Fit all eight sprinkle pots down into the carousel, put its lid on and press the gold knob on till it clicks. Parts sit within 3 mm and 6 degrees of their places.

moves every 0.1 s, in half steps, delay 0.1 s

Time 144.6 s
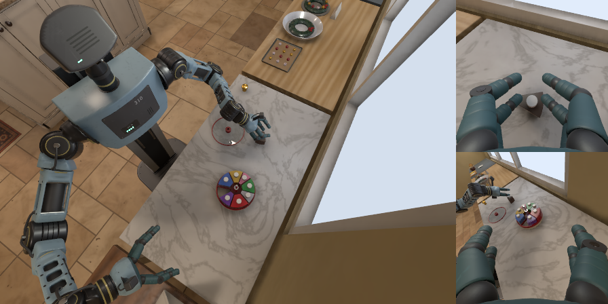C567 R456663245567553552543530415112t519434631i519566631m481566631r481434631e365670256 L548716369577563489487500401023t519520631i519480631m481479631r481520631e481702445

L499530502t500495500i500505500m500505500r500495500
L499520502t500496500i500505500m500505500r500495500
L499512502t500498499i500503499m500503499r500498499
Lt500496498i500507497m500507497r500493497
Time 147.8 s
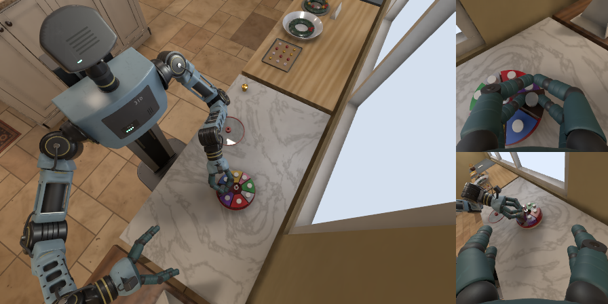C567 R456663245567553552543530415112t519434631i519566631m481566631r481434631e365670256 L499704299523563426405500470000t519508628i519495627m481484630r481516630e491705407

Lt500506502i500492503m500503499r500497499
L501500503t500503501i500495502m500505498r500495498
L500510504500502500500t500497499i500504498m500512496r500488496
L500524504t500494498i500509496m500515494r500485494
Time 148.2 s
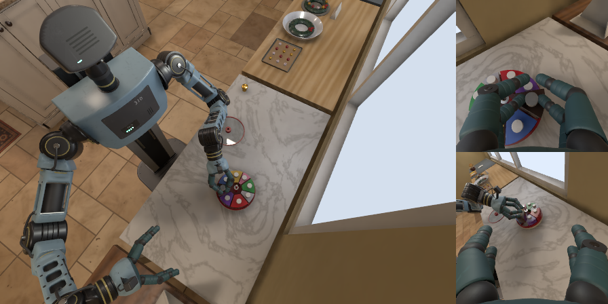C567 R456663245567553552543530415112t519434631i519566631m481566631r481434631e365670256 L499704299523563426404500470005t519512629i519490628m481483630r481516630e491705408

L498534504e497502514
L499540502i500504498
L499538502t500501500i500499500m500511496r500490496
L500532504t500506502i500492503m500503499r500497499
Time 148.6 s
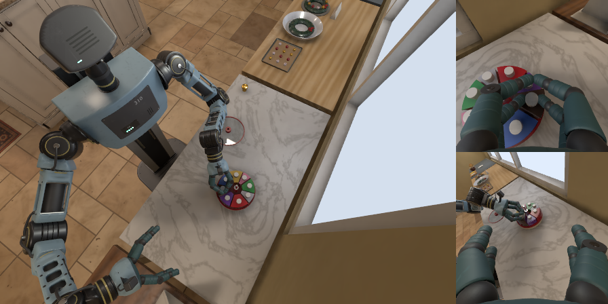C567 R456663245567553552543530415112t519434631i519566631m481566631r481434631e365670256 L499711299522563426404500471000t519509628i519495626m481484630r481516630e490706410

L500526504i500492503
L500522504t500502501i500496502m500505498r500495498
L499516502t500502501i500496501m500503499r500497499
L499510502t500506501i500492502m500498500r500503500
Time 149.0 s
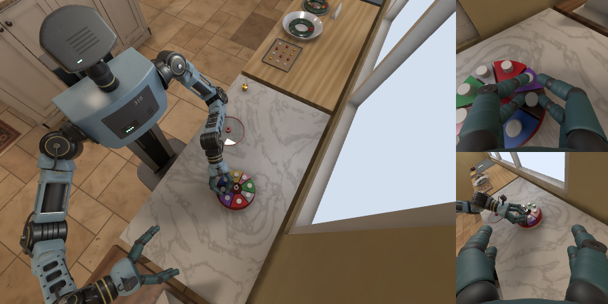C567 R456663245567553552543530415112t519434631i519566631m481566631r481434631e365670256 L499714299522563426404500471008t519513630i519489629m481483630r481516630e489707412

Lt500510501i500489502m500494501r500506501
Lt500508501i500490502m500493501r500507501
Lm500495501
hold
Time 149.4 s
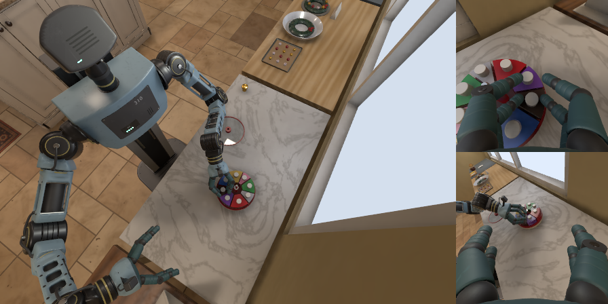C567 R456663245567553552543530415112t519434631i519566631m481566631r481434631e365670256 L499715299522563426404500471028t519523631i519478631m481478631r481522631e489707412

hold
L499474506502502501500t500505500i500495500m500493500r500505500
L501450516502506501500m500492500
L504438549502516501500m500495500
L509446585502524501500m500499500
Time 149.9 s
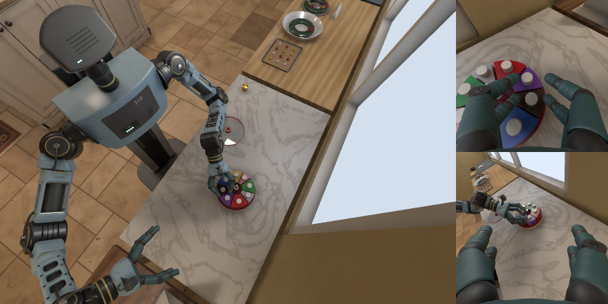C567 R456663245567553552543530415112t519434631i519566631m481566631r481434631e365670256 L499711301521564426404500473037t519527631i519473631m481472631r481527631e491705413

L513466618504534502500
L513482634504538500500e526426649
L513496640504542500500
L511502640506542501500
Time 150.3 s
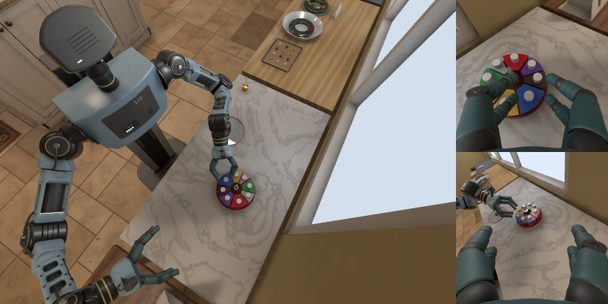C567 R456663245567553552543530415112t519434631i519566631m481566631r481434631e365670256 L500705320507565425400500491039t519528631i519472631m481471631r481528631e495694437

L510506637506540501500e489368647
L507504629504536500500e463402618
L506504626503530499500e427468593
L508506631503524499500
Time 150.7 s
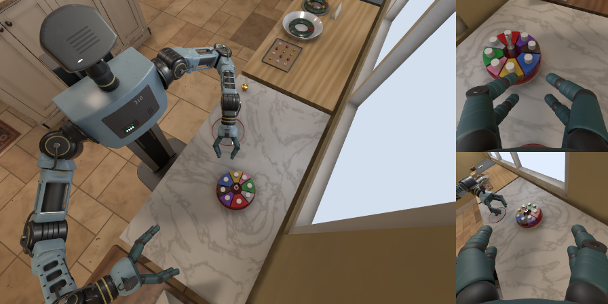C567 R456663245567553552543530415112t519434631i519566631m481566631r481434631e365670256 L501706343490568427401500514039t519528631i519472631m481471631r481528631e489678459

L511512640
L512520642
L512536638
L510552628
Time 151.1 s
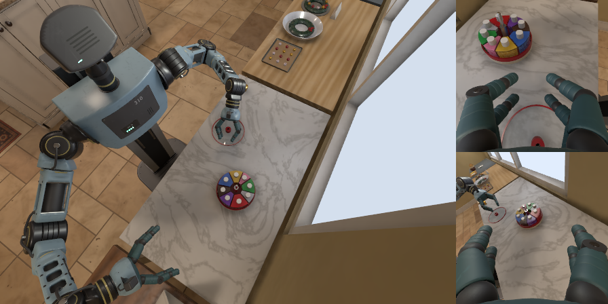C567 R456663245567553552543530415112t519434631i519566631m481566631r481434631e365670256 L503708365484568428402500522039t519528631i519472631m481471631r481528631e466687467

L507570597
L504580564
L502564532
hold
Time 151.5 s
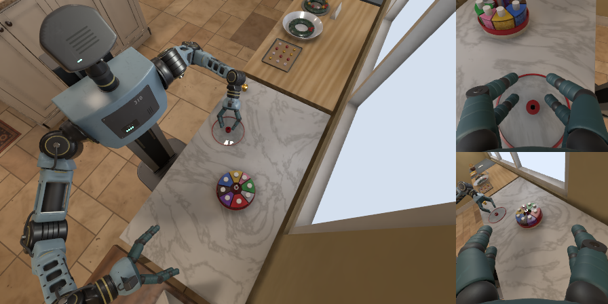C567 R456663245567553552543530415112t519434631i519566631m481566631r481434631e365670256 L504719381484568428402500522039t519528631i519472631m481471631r481528631e453690468

L499512506
L498502504502500501500
hold
L499500502
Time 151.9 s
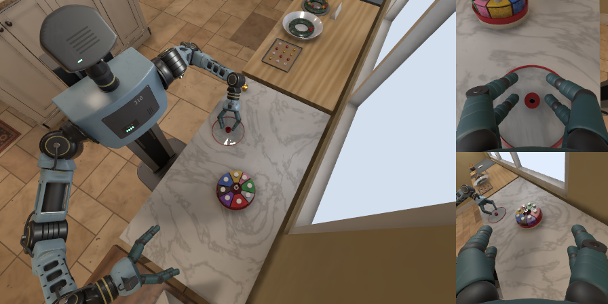C567 R456663245567553552543530415112t519434631i519566631m481566631r481434631e365670256 L504722382484568429402500522039t519528631i519472631m481471631r481528631e453690468

L499510502
L497524501t500496500i500504500m500504500r500496500
L497534501t500488500i500513500m500512500r500488500
L497538501t500488500m500512500r500488500
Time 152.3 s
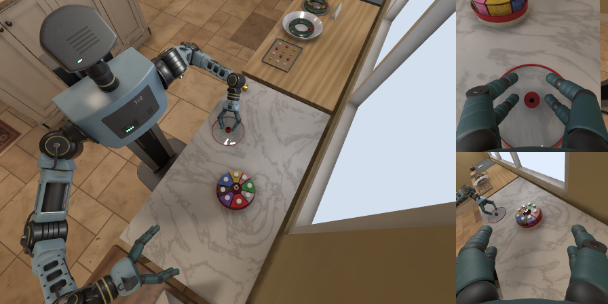C567 R456663245567553552543530415112t519434631i519566631m481566631r481434631e365670256 L504724382484568429402499522038t519527631i519473631m481472631r481528631e453690468

L499532502t500497499i500503499m500503499r500497499
L499524502t500496499i500507498m500508498r500492498
L499514502t500493497i500512495m500514495r500486495
Lt500489497i500516494m500519494r500482494
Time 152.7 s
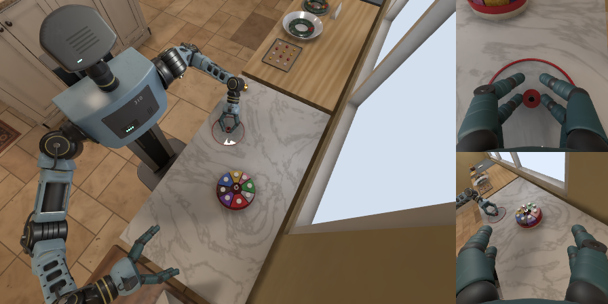C567 R456663245567553552543530415112t519434631i519566631m481566631r481434631e365670256 L504730382484568429402500522016t519517630i519484630m481480631r481520631e452691467

Lt500493497
hold
Lt500501500i500501500m500515495r500485495
Lt500506503i500491504m500505499r500495499
L499484502e504492504
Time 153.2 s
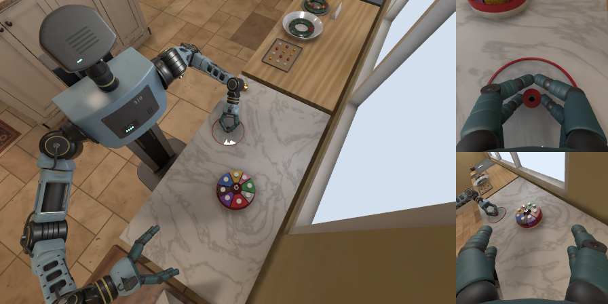C567 R456663245567553552543530415112t519434631i519566631m481566631r481434631e365670256 L504730382484568429402500522000t519509628i519496626m481481631r481519631e452691467

L498462499500498500500t500501501i500497501m500510497r500490497e505488507
L500428491500494500500t500495498i500507497m500517494r500484494
L500404478500492500500t500493497i500509496m500518493r500482493
L502392456500488500500
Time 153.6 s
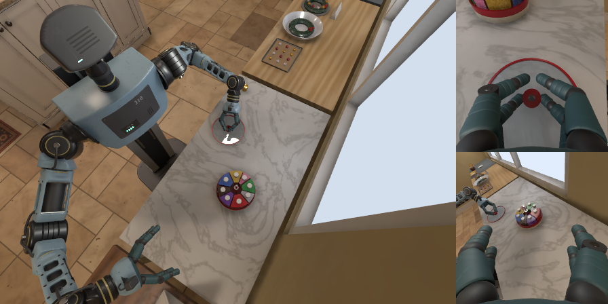C567 R457663245567553552543530415112t519434631i519566631m481566631r481434631e365670256 L504723381485569429402499520001t519511629i519493628m481480631r481519631e453689468

L503394432498486499500t500498499
L506410407498484499500t500503501i500496502m500510497r500490497
L510426391498482499500t500507502i500491503m500505498r500495498
L511446376497482501500t500505502i500493503m500507498r500493498e640438471
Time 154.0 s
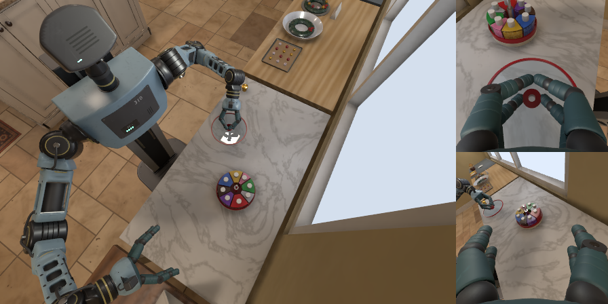C567 R456663245567553552543530415112t519434631i519566631m481566631r481434631e365670256 L505707371490569428401500513000t519509628i519495627m481481631r481519631e462688468

L509458370497482501500t500499499i500502499m500513495r500487495e650404463
L508470386497484501500t500494497i500509496m500518493r500482493e638382457
L507478410498486499500e614352461
L509484433498486499500t500497499e589298451
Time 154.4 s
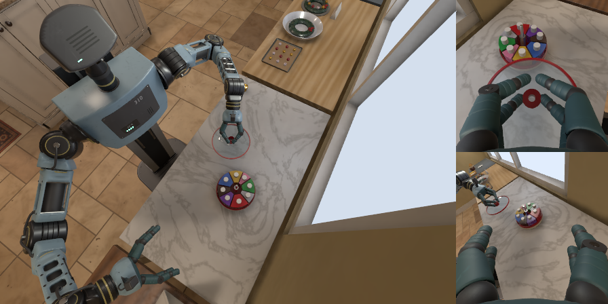C567 R457663245567553552543530415112t519434631i519566631m481566631r481434631e365670256 L507700350497569428400499503002t519511628i519493628m481481631r481519631e488673462

L510486440499488497500i500502499r500483494e569282434
L511484425498488499500t500502502i500496502m500511497r500489497
L507480396498488499500t500506503i500491504m500505499r500495499
L505478373498486499500t500503501i500495502m500509497r500491497
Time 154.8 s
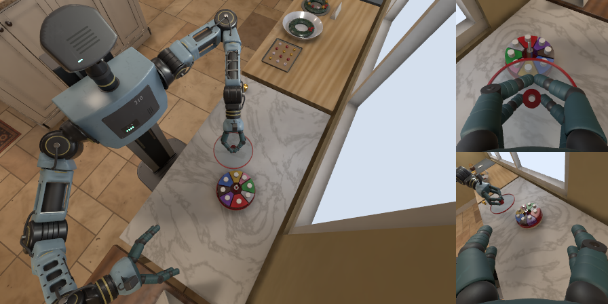C567 R456663245567553552543530415112t519434631i519566631m481566631r481434631e365670256 L510697336504569428400500494000t519510629i519494627m481480631r481520631e503632445

L504480361498486499500t500497498i500504498m500516494r500484494
L505486364496486500500t500494497i500508496m500518493r500482493
L506498371496486500500
L506518398496488500500t500498500m500517494
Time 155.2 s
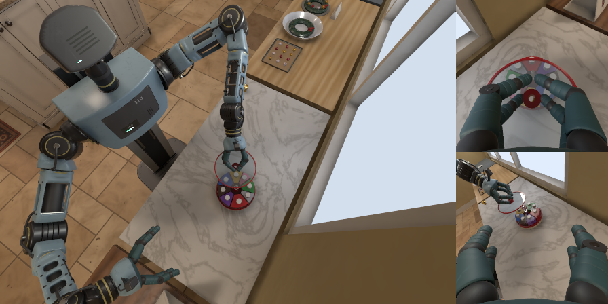C567 R456663245567553552543530415112t519434631i519566631m481566631r481434631e365670256 L512694313510569429401500486000t519509627i519495626m481481631r481519631e509622419

L504538433498490499500t500499500i500502499m500516494r500484494
L503538468t500506502i500492503m500506498r500494498
L503526490m500505499r500495499
Lt500503501i500496501m500509497r500491497
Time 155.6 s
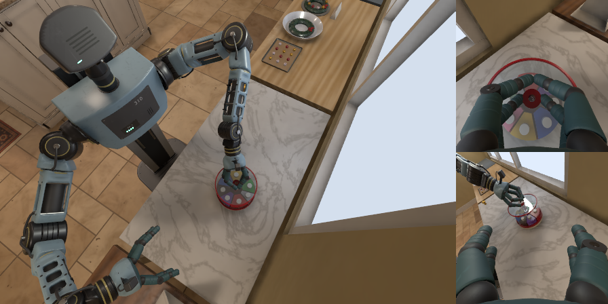C567 R456663244567553552543530415112t519434631i519566631m481566631r481434631e364670256 L513700301514569429402500480003t519512629i519492627m481480631r481520631e511627408

Lt500496499i500506498m500516495r500484495
Lt500494498i500509497m500518494r500482494
L499498502
L501500503497500501500
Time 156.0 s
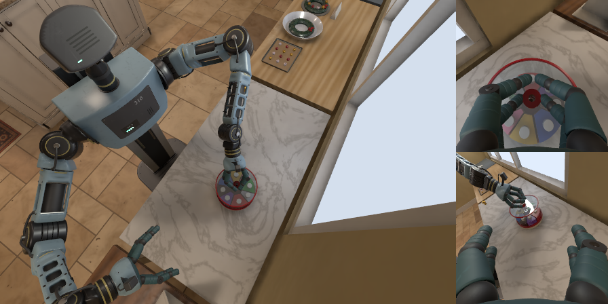C567 R456663245567553552543530415112t519434631i519566631m481566631r481434631e364670256 L513700301514569429402500480000t519510628i519494627m481481631r481519631e511627408

L502500505496500500500t500501500i500499500m500514495r500486495
L502504505t500506502i500491503m500505498r500495498
L502510505
L501514503t500501501i500498501m500511497r500489497
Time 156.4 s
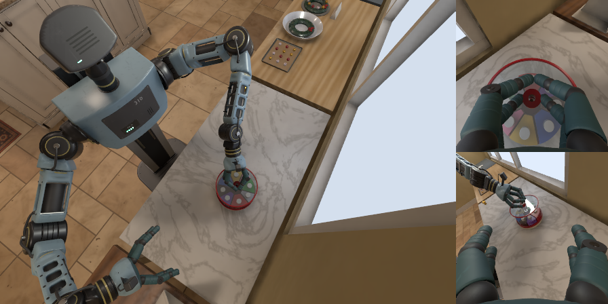C567 R456663245567553552543530415112t519434631i519566631m481566631r481434631e364670256 L513701301514567428402500480004t519513629i519492628m481480631r481520631e512629410

L501514503t500494498i500507497m500517494r500483494
L498512504i500509496m500518494r500482494
hold
hold
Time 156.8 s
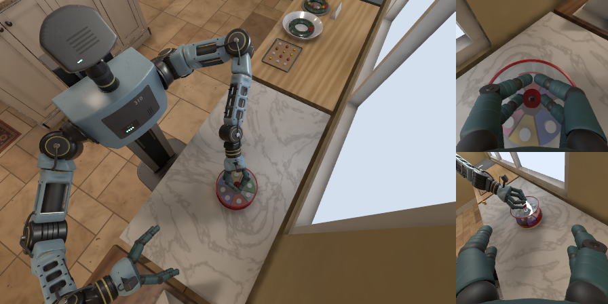C567 R456663245567553552543530415112t519434631i519566631m481566631r481434631e364670256 L513703302514567428402499480000t519509628i519495626m481481631r481519631e513631409

L499500502t500501500i500500501m500514495r500486495
Lt500506502i500491503m500505498r500495498
Lt500505502i500493503m500507498r500493498
Lt500499500i500501500m500514496r500486496
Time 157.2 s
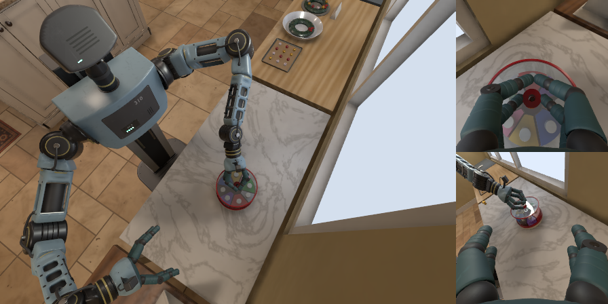C567 R456663245567553552543530415112t519434631i519566631m481566631r481434631e364670256 L513703302514567428402500480004t519512629i519492628m481480631r481520631e513631409

Lt500494498i500508497m500518494r500482494
L499502502
L499510502
L499520502t500499499
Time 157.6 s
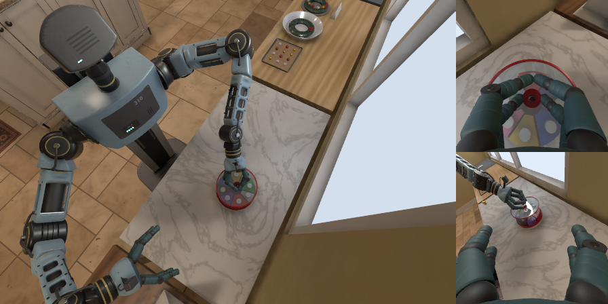C567 R456663245567553552543530415112t519434631i519566631m481566631r481434631e364670256 L513704302514567428402500480000t519509628i519495627m481481631r481519631e513631409

L499526502t500505501i500494502m500508497r500491497
L499526502t500506502i500491503m500505498r500494498
L499524502t500504502i500494502m500508498r500492498e503512490
L499518502t500503501i500496501m500507498r500493498e499500488
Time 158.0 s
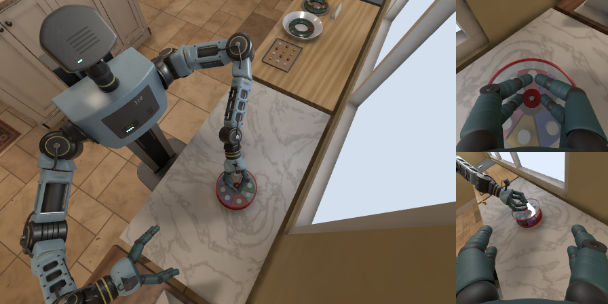C567 R456663245567553552543530415112t519434631i519566631m481566631r481434631e364670256 L513707301514567428402500480004t519513629i519492628m481480631r481520631e514634409

L499512502t500508501i500491501m500500499r500500499e499500488
Lt500514501i500483502m500492500r500508500e499498493
Lt500515501i500482502m500489500r500511500
Lm500490500r500510500
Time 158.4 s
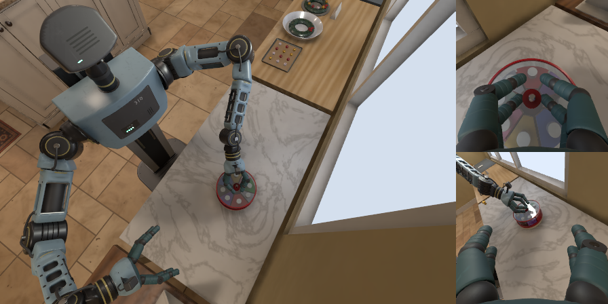C567 R456663245567553552543530415112t519434631i519566631m481566631r481434631e365670256 L513710301514567428402499480029t519524631i519478630m481476631r481524631e514635407

Lm500494500r500506500
Lt500501500m500498500
hold
L500486504
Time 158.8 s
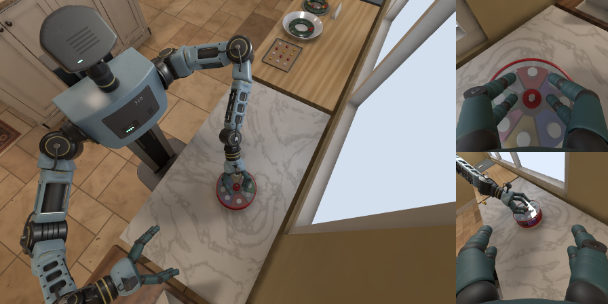C567 R456663245567553552543530415112t519434631i519566631m481566631r481434631e365670256 L513710301514567428402500480045t519531631i519469631m481469631r481531631e514635407

L502462510
L506444532
L515442568
L523456601
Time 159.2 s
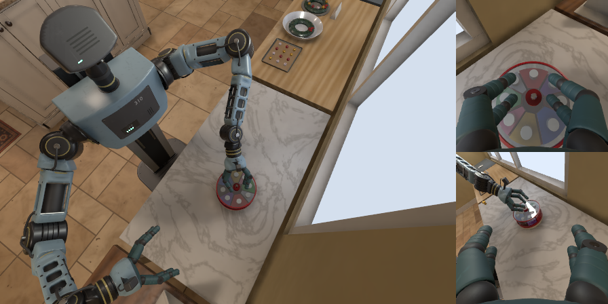C567 R456663245567553552543530415112t519434631i519566631m481566631r481434631e365670256 L514704304514567428402500480045t519531631i519469631m481469631r481531631e513631410

L528472623e470464614
L530484633e461468614
L529494635e450460605
L527500634e437438578
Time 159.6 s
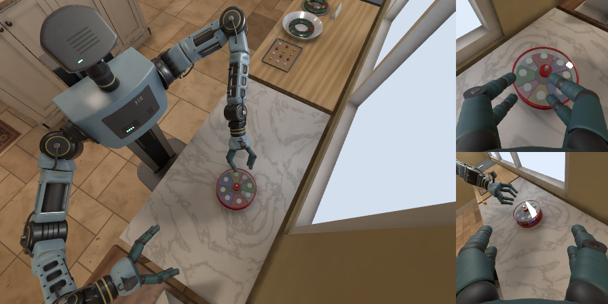C567 R456663245567553552543530415112t519434631i519566631m481566631r481434631e365670256 L519699325514567427402500480045t519531631i519469631m481469631r481531631e508625429

L528504632
L530504636
L534502638503494499500
L533502640503488499500e429434512
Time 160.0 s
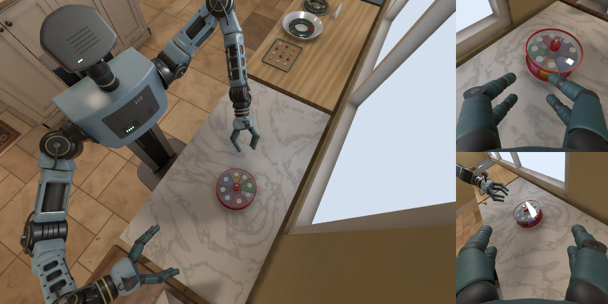C567 R456663245567553552543530415112t519434631i519566631m481566631r481434631e365670256 L524700350514567427402499480045t519531631i519469631m481469631r481531631e493609439

L530502640502482501500e437466538
L527504639502476501500e438484552
L524506640502470501500e440488548
L521508638503468499500e441488538
